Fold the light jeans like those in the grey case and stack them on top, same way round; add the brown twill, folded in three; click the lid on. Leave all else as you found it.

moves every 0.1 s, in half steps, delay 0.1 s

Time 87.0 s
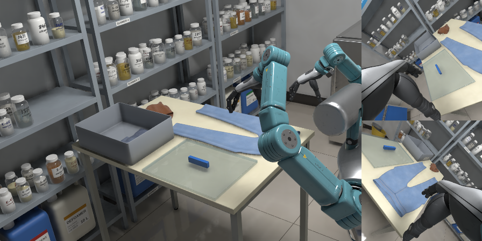C526 R612694663500600500412500547096t515488623i521606624m504606625e679695679 L542661582500600500589500453096t515512623i521394624m504394625e554657513

hold
R500498500 L500496500
R502490500e496494500 L502490498e498498506
R504480498e496486500 L504480498e498492508
R502470498e498476498 L504470498e502484508
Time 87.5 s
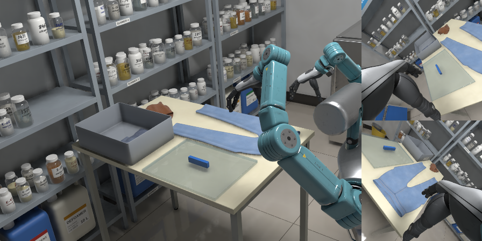C526 R613691663500600500412500547096t515488623i521606624m504606625e679693679 L542659582500600500588500453096t515512623i521394624m504394625e554656514

R502464498500500502500e500468496 L504462498500500502500e508476508
R502456498e498464496 L502456500e512470508
R502450500e494458496 L502448500e516464510
R502446500e494452494 L502446498e518460508
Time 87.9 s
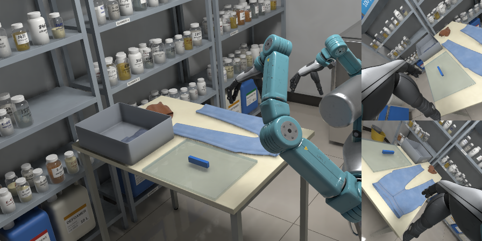C526 R613683662499600500412499547096t515488623i521606624m504606625e678688679 L543650581499600500588501453096t515512623i521394624m504394625e556651516

R500448500e500452494 L502450500e518460506
R500452500e502454492 L500452500e518460504
R500456500e504456492 L500454500e516460502
R500456500e504456492 L500456500e516460500
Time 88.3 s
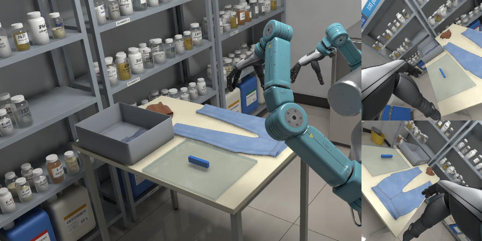C526 R613672662499600500412499547096t515488623i521606624m504606625e678678678 L543639581499600500588501453096t515512623i521394624m504394625e560643517

R500456500e504456492 L500456500e516460500
R500454500e504456492 L500456500e516460502
R500454498e504454492 L500454502e516460502
R500454500e504454492 L498454500e518458502
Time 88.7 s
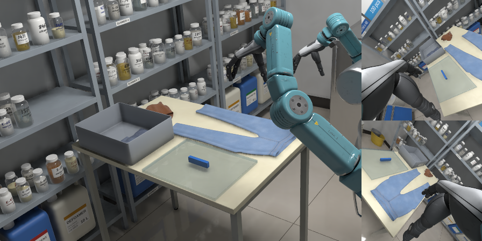C526 R613663662499600500412499547096t515488623i521606624m504606625e679668676 L543630581499600500588501453096t515512623i521394624m504394625e563634518

R500454500e502456492 L500454500e518458502
R498454500e502456492 L500454500e518458504
R498454500e502454492 L500454502e518458504
R500454500e504456492 L498454500e518458502
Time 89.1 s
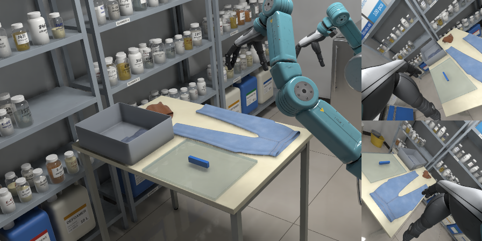C526 R613651662499600500412499547096t515488623i521606624m504606625e679656674 L543619581499600500588501453096t515512623i521394624m504394625e569622519

R500452500e500456492 L498452500e520456504
R498454500e500456492 L498454502e520456504
R498454502e502456492 L498454502e520456504
R498454502e502456492 L500454502e520456506
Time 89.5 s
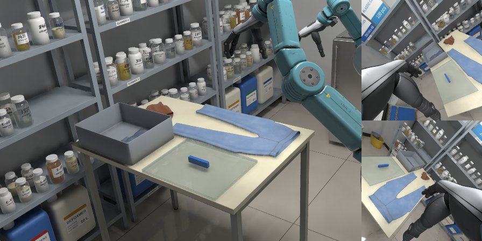C526 R613643662499600500412499547096t515488623i521606624m504606625e679649673 L543610581499600500588501453096t515512623i521394624m504394625e572615520

R500456500e500456492 L500454500e520456506
R500458500e500458494 L498458500e518458504
R498460500e500460494 L498460502e518460504
R498458500e496460494 L498460502e520460508
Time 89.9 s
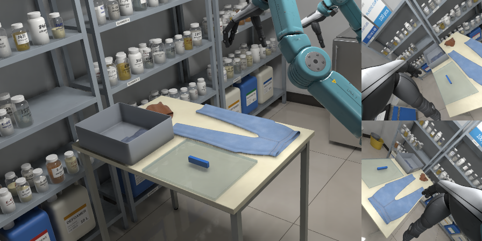C526 R613633662499600500412499547096t515488623i521606624m504606625e679640671 L543601581499600500588501453096t515512623i521394624m504394625e576606521

R498460502e494464494 L498460502e520462508
R498466502500500498500e496466494 L498464502500500500500e514464506
R498472502e502468496 L496472500e502470500
R498480500e500478496 L496480500e500480502
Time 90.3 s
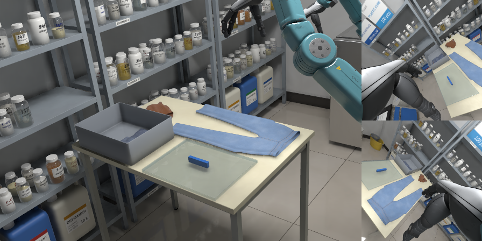C526 R612626663500600500412500547096t515488623i521606624m504606625e679632670 L542593582500600500588500453096t515512623i521394624m504394625e580597523

R498488500e496492498 Le500492506
Re492502500 L498498502500500498500
R500500502
L502496500
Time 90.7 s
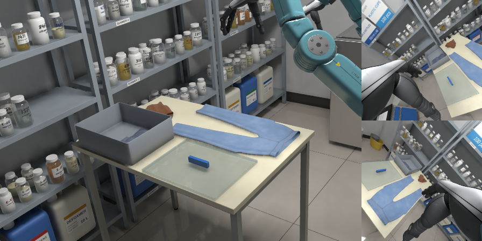C526 R612624663500600500412500547096t515488623i521606624m504606625e678629670 L541591582500600500589500454096t515512623i521394624m504394625e580595524

hold
hold
R498502500 L498504498
R494506498t500501501i500499501m500498500e506496500 L496510496
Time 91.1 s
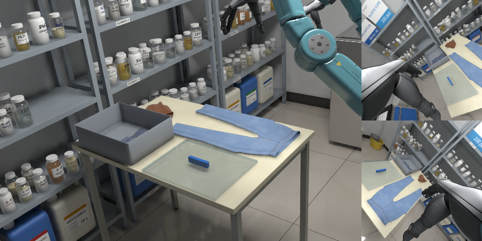C526 R612624663500600500412500547096t515488623i521606624m504606625e678630670 L541591582500600500588500453096t515512623i521394624m504394625e580595523

R490512496t500504501i500497501e508496500 L494522490t500496501i500503501m500502500e468518478
R486518496t500501501i500499501e508500500 L492530488t500498501i500502501e462522468
R480526496t500502501i500498501m500497500e508502500 L486540484t500496501i500502501e458526460
R476530496t500504501i500496501e508500500 L484548482500500500500t500488503i500508503m500506501e456530456
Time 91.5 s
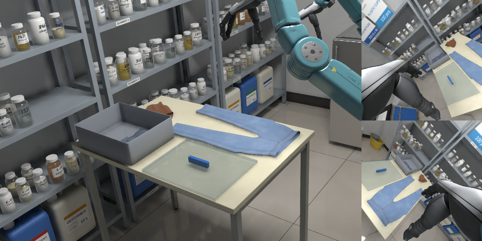C526 R609628662500600500412500547096t515490624i521603625m504604625e680629670 L540597580500600500588500453096t515510624i521396625m504395625e572600517

R474534494i500499500m500499500 L482558476t500496500i500504500m500505500e454534448
R470538494t500511502i500496501m500498500 L480566474t500496501m500501500e458532442
R466544494t500503500i500497500m500495500 L478572472t500490501i500504501m500503500e462530436
R464548494t500503499i500495500 L476574472t500500499i500497498m500504500e466536438
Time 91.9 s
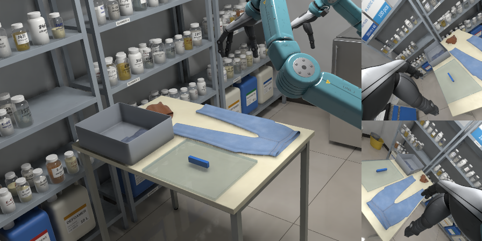C526 R604635661500600500412500547088t515498625i521600626m504602625e679631670 L536609575500600500589500454086t515503625i521404627m504399626e565605508

R462550492t500500499m500495500 L476580470t500500499i500502498e466550444
R460554492t500502499i500496499m500495500 L474584468t500501498i500502498m500506500e468558448
R458556492t500504500m500495500 L472586466i500504498e474554446
R460556492t500505500i500494500m500493500 L474586466t500495500i500506499m500507500
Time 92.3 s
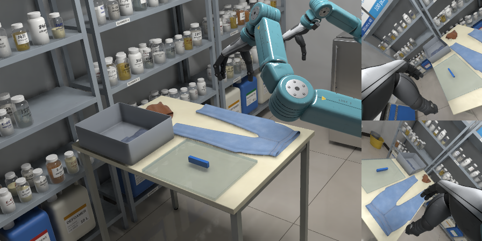C526 R595647659500600500412500547078t515500624i521593625m504594625e675636670 L530629567500600500589500454077t516499624i521408626m504406626e557618493

R460556492t500505500i500494500 L474588466t500495500i500503500
R458554492t500507500i500494500m500493500 L472586468t500492500i500505500m500507500
R460554492t500505500i500495500 L472586466t500496500i500504500
R460554492t500507500i500495500m500493500 L474586468t500494500i500507500m500507500
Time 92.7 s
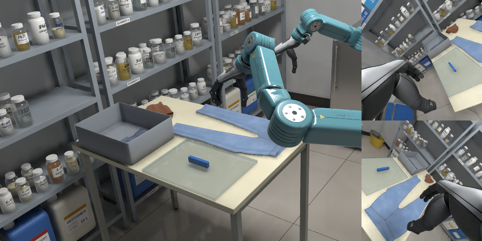C526 R587658657500600500411500546066t515506624i521587625m504588625e671639670 L525645561500600500589500453065t516493624i521413626m504413626e555627485

R462552492t500504500i500495500 L476582468i500504500
R464550492t500506500i500495500m500495500 L476578470t500494500i500504500m500505500
R466546494i500495500m500495500 L478572472i500505500m500505500
R468542494t500506500i500495500m500495500e480512494 L480568474t500494500m500505500e506528466
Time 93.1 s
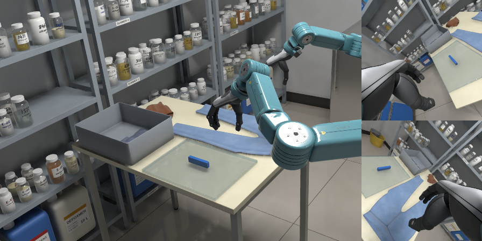C526 R579669656500600500411500547054t515512624i521581625m504582625e666644668 L520662554500600500589500453054t516488624i521419626m504419626e555637476

R472538494t500504500i500495500m500495500 L482560476t500496500i500505500m500506500
R476532496t500504500i500495500m500495500 L484554478t500496500i500505500m500506500
R480528496t500504500i500495500m500495500 L486544484t500496500i500505500m500505500
R482524496t500504500i500495500m500495500 L488536488t500496500i500505500m500504500
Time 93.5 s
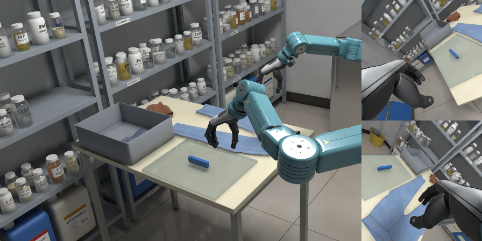C526 R573676654500600500411500546043t515517624i521575625m504575625e662647667 L517675550500600500589500453043t516483625i521425626m504426626e556643469

R488516498t500504500 L492526490t500496500
R494510498m500499500 L496516494t500497499i500503499m500502499
R498504500t500509498i500494499m500497499 L498508498t500492499i500506499m500503499
Rt500501500i500499500m500499500 Lt500499500i500501500m499500500
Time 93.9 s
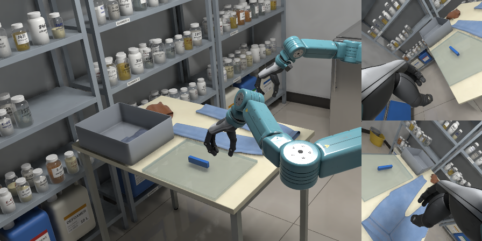C526 R571680654500600500411500546035t515521624i521571625m504571625e660649666 L515680548500600500588500453034t516478624i521430625m504429625e557646467

Ri500501500m499500500 Li500498500m500499500
Rm500501501
Rm500501500 Lm500499500
B500498501
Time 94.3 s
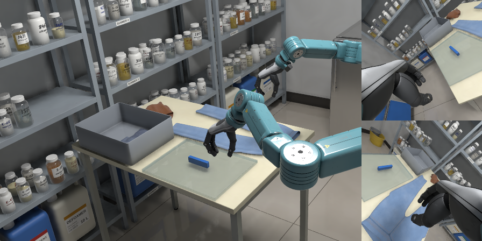C526 R571680654500600500411500546033t515523624i521571625m504571625e660649666 L515680548500600500589500454033t515477624i521429625m504429625e557646467

B499494503
B497487507
B495479511
B494472514
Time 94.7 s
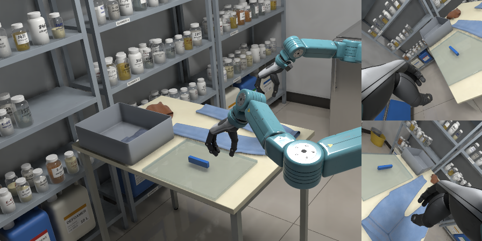C526 R572680655500600500411500545034t515522624i521571625m504571625e660649668 L517680548500600500589500455034t515478624i521429625m504429625e559646468

L502498502 B493466518
B492460521
B491454524
B490449526
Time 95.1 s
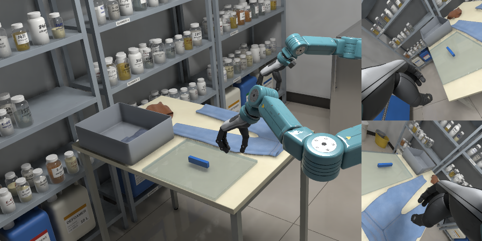C526 R576679663500600500408500539034t515522624i521571625m504571625e663649683 L529680553500600500592500461034t515478624i521429625m504429625e577646476

B489444529
B489440531
B488437533
B488435534
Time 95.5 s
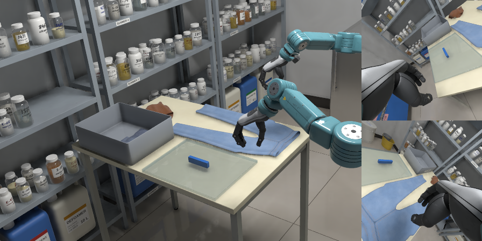C526 R580679675500600500405500530034t515522624i521571625m504571625e666649703 L544680561500600500595500470034t515478624i521429625m504429625e599646488

B488432535
B487431536
B487431536
B487431536
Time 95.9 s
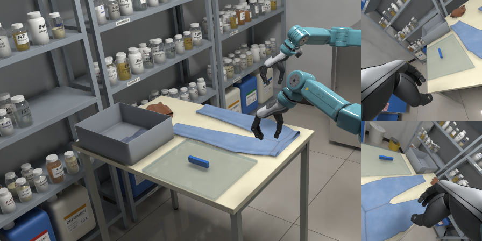C526 R583680687500600500402500521034t515522624i521571625m504571625e666649720 L558680570500600500598500479034t515478624i521429625m504429625e617646501

B487431536
B488433535
L500500500 B488436533
B489439531
